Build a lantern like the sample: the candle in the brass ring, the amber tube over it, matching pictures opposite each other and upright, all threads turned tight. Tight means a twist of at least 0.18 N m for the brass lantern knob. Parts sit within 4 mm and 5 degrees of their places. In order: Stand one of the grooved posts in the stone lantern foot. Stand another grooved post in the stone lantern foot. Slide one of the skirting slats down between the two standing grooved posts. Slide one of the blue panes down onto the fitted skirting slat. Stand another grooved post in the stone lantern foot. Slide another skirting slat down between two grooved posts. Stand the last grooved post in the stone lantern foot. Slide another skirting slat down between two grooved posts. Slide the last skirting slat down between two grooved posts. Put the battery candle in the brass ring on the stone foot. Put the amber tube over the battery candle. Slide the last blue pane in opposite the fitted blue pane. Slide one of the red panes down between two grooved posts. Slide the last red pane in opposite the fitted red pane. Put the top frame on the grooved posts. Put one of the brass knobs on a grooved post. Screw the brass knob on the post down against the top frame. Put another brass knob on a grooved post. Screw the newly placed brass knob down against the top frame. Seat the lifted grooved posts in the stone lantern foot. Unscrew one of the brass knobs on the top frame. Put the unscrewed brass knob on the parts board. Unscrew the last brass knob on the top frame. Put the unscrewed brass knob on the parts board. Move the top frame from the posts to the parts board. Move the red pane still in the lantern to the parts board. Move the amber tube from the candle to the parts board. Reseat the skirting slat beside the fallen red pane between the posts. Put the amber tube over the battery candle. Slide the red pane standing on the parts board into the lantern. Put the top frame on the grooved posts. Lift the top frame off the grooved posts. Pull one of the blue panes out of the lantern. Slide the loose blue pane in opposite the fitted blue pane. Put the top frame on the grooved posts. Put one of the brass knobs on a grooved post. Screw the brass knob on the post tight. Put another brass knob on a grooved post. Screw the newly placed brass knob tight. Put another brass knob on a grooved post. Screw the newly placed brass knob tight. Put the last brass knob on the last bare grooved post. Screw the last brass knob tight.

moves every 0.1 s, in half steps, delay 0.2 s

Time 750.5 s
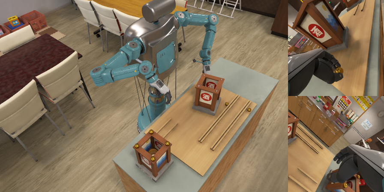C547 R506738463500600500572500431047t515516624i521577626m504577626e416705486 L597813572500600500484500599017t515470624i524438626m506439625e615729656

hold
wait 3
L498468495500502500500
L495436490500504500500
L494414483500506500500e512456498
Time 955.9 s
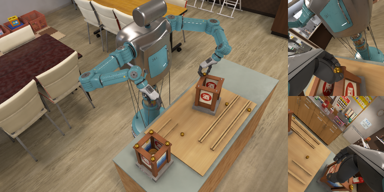C547 R491738454500600500572500431046t515516624i521577625m504577625e402705477 L583763539501600500596499528023t516472624i524436625m506432625e606715610

L500500500497396501500
L497500501497406501500
L496500500500412500500
L497500501500414500500e497518514
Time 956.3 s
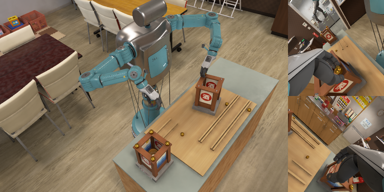C547 R491738454500600500572500431046t515516624i521577625m504577625e402705477 L583763539501600500548499588032t516477624i524430625m506429625e607711628

L498500499500412500500t500499500i500499500e497548497
L501500498499404502500t500498500e498552473
L501498498498394499500t500493499i499502500m500502499
L501498496498388499500t499498500i500502500m500502500
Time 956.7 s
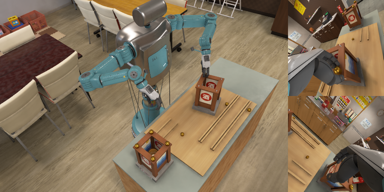C547 R491738454500600500572500431046t515516624i521577625m504577625e402705477 L582764539500600501486499599033t516477624i524429625m506429625e606715632

L501498496498388499500t499496500i500504500m500504500
L501500498500418500500i500504501m500504501
L500500500t500497500m500504500
L501500503503522499500t500498500i500504500m500504500e503488519
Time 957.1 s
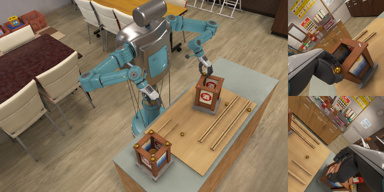C547 R491738454500600500572500431046t515516624i521577625m504577625e402705477 L582763539499600499420500560026t515473624i524432625m506432625e606722616

L499502502503574499500t501495499m500503499
L501502503500602500500t501490497i499504498m500504498
L501502503500610500500t501484495i499506498m500506497
L502500501500608500500i499506498m500507497e502470567
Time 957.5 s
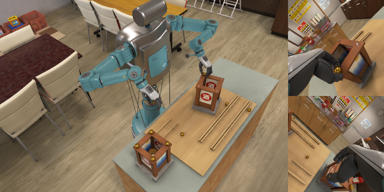C547 R491738454500600500572500431046t515516624i521577625m504577625e402705477 L582763539500600501438499579020t516470624i524436625m506435625e606721618

L501500498499602502500i499507498m500508497
L503498499499596502500
L503498499497592501500
L503498499497592501500t499487496
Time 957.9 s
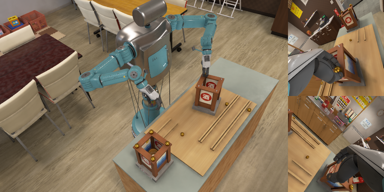C547 R491738454500600500572500431046t515516624i521577625m504577625e402705477 L583764539500600501510499599017t516468623i523436625m506435625e606716632

L501498498500600500500
L499500497500608500500
L499500497500612500500e496506411
L499498497500612500500
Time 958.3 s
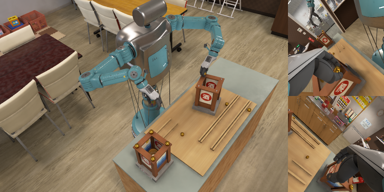C547 R491738454500600500572500431046t515516624i521577625m504577625e402705477 L583763539500600500572499569017t516468624i523436625m506436625e606717626

L499498497500614500500e483490395
L498500499500610500500
L500498500501576498500
L500498500501532498500e491490468
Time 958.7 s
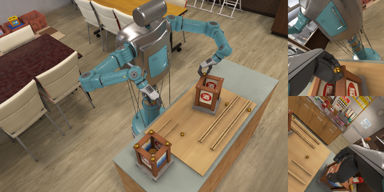C547 R491738454500600500572500431046t515516624i521577625m504577625e402705477 L583763539499600499600501495017t516468623i523437625m506436625e605718606

L499498502501508498500t499488497i500505499m500507498
L499498502t498492498i500503499m500505498
hold
Lt499493498m500505498
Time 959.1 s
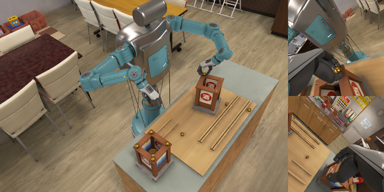C547 R491738454500600500572500431046t515516624i521577625m504577625e402705477 L583763539500600499596500471018t516468624i524436625m506435625e602716598

L500500500500498500500t500497499i500501500m500502499
L500500500500492500500t501500500i500499500m500499500
L500500500500460500500t500501500
L500500500500418500500t500502500i500498500m500498500
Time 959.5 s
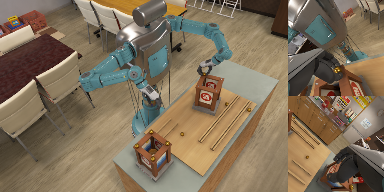C547 R491738454500600500572500431046t515516624i521577625m504577625e402705477 L583763539500600500596500472019t515469624i524436625m506435625e602716598

L501500503500394500500t500502500i500497500m500498500e522500597
L500500504500390500500t500505500i500495500m500496500
L499500502500388500500t500505500
L500500500499388502500
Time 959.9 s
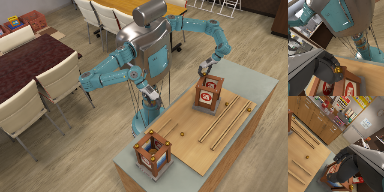C547 R491738454500600500572500431046t515516624i521577625m504577625e402705477 L583763539501600500595499531024t515471624i524433625m506432625e605717610

L500500500497396501500t500503500e501476569
L497498501497406501500
L497500501499410502500e497496529
L497500501499408502500e495532513
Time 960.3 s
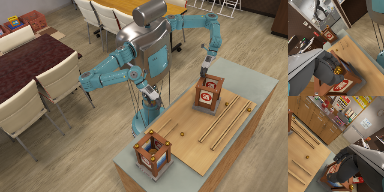C547 R491738454500600500572500431046t515516624i521577625m504577625e402705477 L583763539501600500546499589032t515476624i524430625m506429625e607714628

L498500499500406500500t500498500i500501500m500502500e495552490
L501500498500398500500t500497500i499500500
L501498496500392500500t500499500
L501498496498388499500t500496500i500504500m500505500
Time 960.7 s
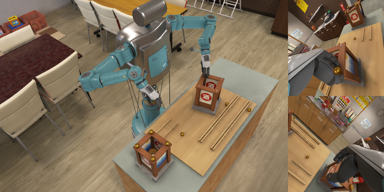C547 R491738454500600500572500431046t515516624i521577625m504577625e402705477 L582764540500600501480499598031t515476624i524430625m506430625e606718631

L501500498499392497500i500503500
L500500500501430498500i500504500m500505500
L500500500503480499500t500497500i500504500
L502502501503538499500t500499500i500499500m500501499
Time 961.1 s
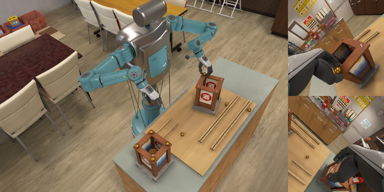C547 R491738454500600500572500431046t515516624i521577625m504577625e402705477 L582763539500600499418500557024t515472624i524433625m506435625e605724615

L501502503502584501500t500494499i500501500m500503499
L501500503500608500500t501492498i499502499m500504498
L502500501500612500500t501490497i499504499
L500500500499606502500t500490497i499505498m500505498e501468558
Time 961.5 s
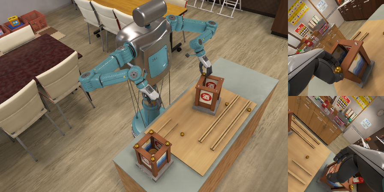C547 R491738454500600500572500431046t515516624i521577625m504577625e402705477 L582763539500600501443499582020t516470624i524434625m506437625e605723620

L501498498499600502500t500489496i500506498m500505498
L503498499497594501500t500488496i499507498m500506498
L503498499497592501500
L503498499500594500500t499487497m500507498
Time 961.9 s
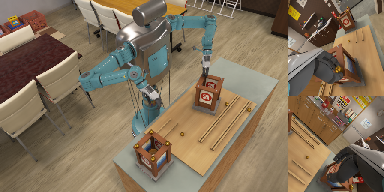C547 R491738454500600500572500431046t515516624i521577625m504577625e402704477 L583764539500600501515499599018t516469623i524435625m506437624e606718632

L501498498500602500500
L499500497500610500500
L499500497500612500500
L498500499500612500500e489494397
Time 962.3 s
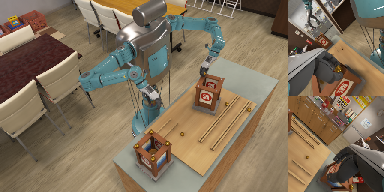C547 R491738454500600500572500431046t515516624i521577625m504577625e402705477 L583763539500600500576500565018t516469624i523435625m506438625e606719625

L498500499500614500500e483480395
L500498500500602500500t500491497i500505499m500505498
L500498500501560498500t500497500i500501500m500501500
L499498502501508498500t500501500i500499500m500499500
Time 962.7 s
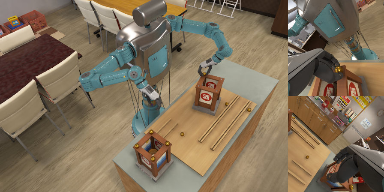C547 R491738454500600500572500431046t515516624i521577625m504577625e402705477 L583763539499600499599501489018t516469624i523435625m506438625e604719604

L501500503501452498500t500501500i499499500m500499500
L501500503501410498500t500502500i500498500m500498500e522502582
L501500503500390500500t500502500i500497500m500497500
L499500502500388500500t500505500i500495500m500494500
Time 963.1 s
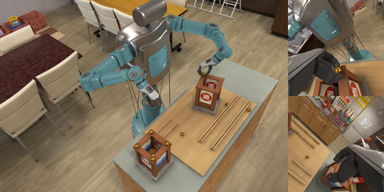C547 R491738454500600500572500431046t515516624i521577625m504577625e402705477 L583763539500600500600500496021t516471624i523433625m506436625e603719601

L499500502500388500500t500505500i500497500e509490598
L499500502497390501500i500499500m500496500
L499500502497398501500
L497500501497406501500
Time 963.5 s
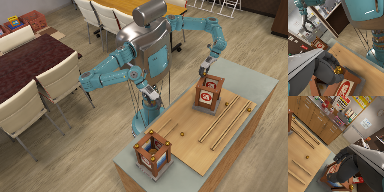C547 R491738454500600500572500431046t515516624i521577625m504577625e402705477 L583763539501600501571498570031t516475624i523429625m506431625e606718622

L496500499499408502500e497504525
L496500499500406500500t500501500e496530500
L500500500500400500500
L501500498498394499500
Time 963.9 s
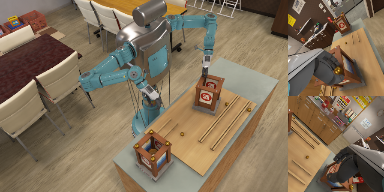C547 R491738454500600500572500431046t515516624i521577625m504577625e402705477 L583763539500600501509499600032t516476624i524429625m506429625e606716632

L501498496498390499500i500499500
L501498498500388500500t500495499i500501500m500502499
L499500497500388500500t500499500i500500501m500501500e487514390
L499500497500390500500t500496500i500504500m500505500e484484386
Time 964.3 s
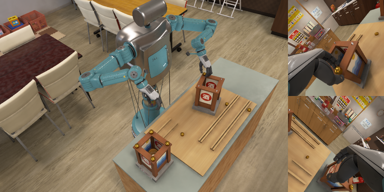C547 R491738454500600500572500431046t515516624i521577625m504577625e402705477 L583763539500600500437500578033t516477624i524429625m506429625e606723623

L501500498503406499500i500504500e487450402
L500500500503446497500t500497500i500506500m500505500e494450444
L501498503501498498500t499497500
L501500503502554501500t500497500i500501500e517476550
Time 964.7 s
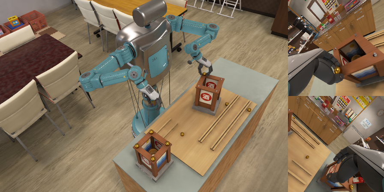C547 R491738454500600500572500431046t515516624i521577625m504577625e402705477 L582763539500600500402500517025t516473624i524433625m506434625e603720602

L501500503502594501500t500491498i500503499m500504498
L501500503500610500500t501486496i499505498m500507497
L500500500500612500500t501486496i499506498e513486610
L500500500500610500500t500486496i499507498m500509497
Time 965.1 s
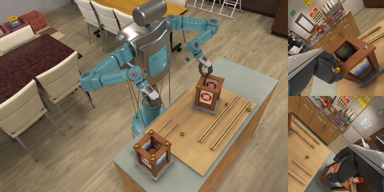C547 R491738454500600500572500431046t515516624i521577625m504577625e402705477 L582763539500600501418499558019t516470624i524436625m506436625e606714609

L502500501499606502500
L502500501499598502500e497486551
L502500501497592501500
L503500499497586501500
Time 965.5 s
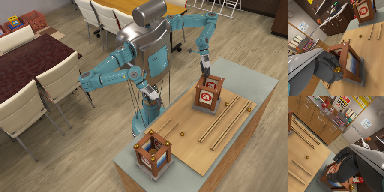C547 R491738454500600500572500431046t515516624i521577625m504577625e402705477 L582763539500600501483499599018t516469624i523437625m506436625e607711629

L503498497499584502500
L501500498500588500500e503500465
L501500498500596500500
L501500498500606500500t499487497i499505499m500507498
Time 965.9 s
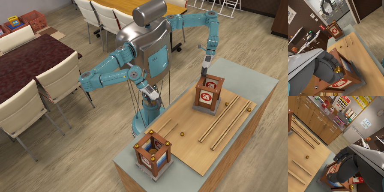C547 R491738454500600500572500431046t515516624i521577625m504577625e402705477 L583763539500600501545499589018t516469624i524437625m506436625e607710631

L501500498499612502500
L498500499500614500500t499488497e489506403
L498500499500614500500t499490497i500504499m499506498
L498500499500608500500t499494498i500502499m499505498
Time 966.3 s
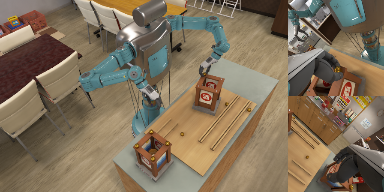C547 R491738454500600500572500431046t515516624i521577625m504577625e402705477 L583763539500600500594500533018t516469624i523437625m507436625e607713617

L498500499500572500500t498496499i500501500m500504499
Lt498497499m500503499
Li500501500
Lt498498499
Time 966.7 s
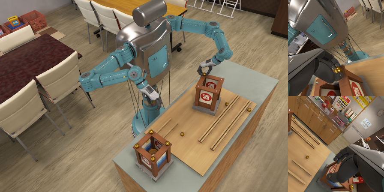C547 R491738454500600500572500431046t515516624i521577625m504577625e402705477 L583763539499600499596501472019t516470624i524436625m506436626e603714598

Li500500499m500503499
Lt499498499
Lt500499500i499500500m500501500
L500500500501496498500t500499500i500500501m500499500
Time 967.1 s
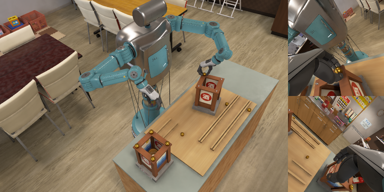C547 R491738454500600500572500431046t515516624i521577625m504577625e402705477 L583763539500600499596500472020t515471624i524436625m506436626e603713598

L500500500501464498500t500501500i500499501e510494530
L500500500500422500500t500501500i500498500m500498500
L501500503499396502500t500503500i500497500m500497500
L501500503499388502500t500504500i500496500m500496500e518492602
L499500502500390500500t500505500i500495500m500495500
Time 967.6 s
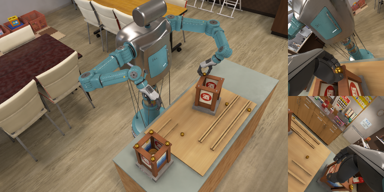C547 R491738453500600500572500431046t515516624i521577625m504577625e402705477 L583763539501600500600499499023t516472624i524435626m506435626e605713605

L500498500500392500500
L500498500497400501500i500498500
L497500501497410501500
L497500501499416502500
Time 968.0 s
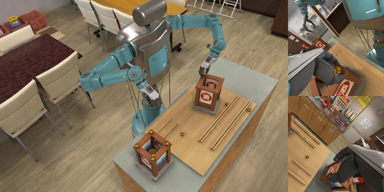C547 R491738454500600500572500431046t515516624i521577625m504577625e402705477 L583763539501600501570498571032t515477624i524430625m506430626e607711624

L497500501499416502500e498502516
L498500499500414500500e499532502
L500500500500410500500e498550482
L501498498500400500500
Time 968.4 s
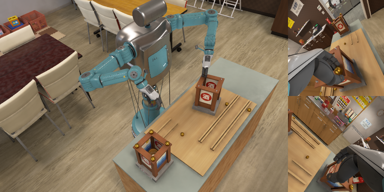C547 R491738454500600500572500431046t515516624i521577625m504577625e402705477 L583763539500600501514499599033t515477624i524429626m506429626e607709632

L501498496498390499500t500498500i500501500m500502499
L501500496498386499500t500493499i500504499m500504499
L501500498500388500500t500496500i500504500m500505500e486514387
L499500497502388501500t500496500i500505500m500504500e482480381
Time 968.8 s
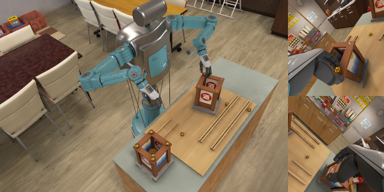C547 R491738454500600500572500431046t515516624i521577625m504577625e402705477 L582763539500600501445499584033t515477624i524429626m506429626e607717623

L499500497503406499500t500498500m500504500e480458398
L501498498501450496500t499500500i500501500m500501500
L502500501501502498500t500494499i500503499m500504499
L503502503502558501500t501488497i499505499m500506498e517480554
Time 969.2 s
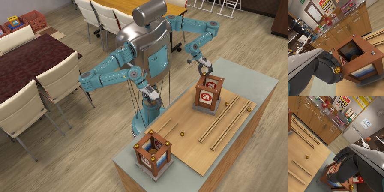C547 R491738454500600500572500431046t515516624i521577625m504577625e402705477 L582763539499600500402499521023t516472624i524434625m506434625e604715601

L501500503502596501500t501484496i499507498m500508497
L499500502500610500500
L501500503498612499500i499507498m500509497e510486611
L501500503500612500500i499507498
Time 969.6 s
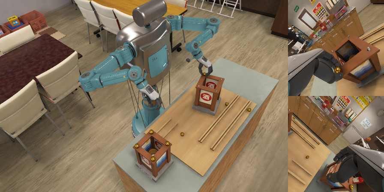C547 R491738454500600500572500431046t515516624i521577625m504577625e402705477 L582763539500600501414499551018t516469624i523436625m506436625e606711609

L501500503500606500500
L502500501499596502500t499488496m500508497
L503500499499588502500t499489497i499505499m500507498
L503500499499584502500
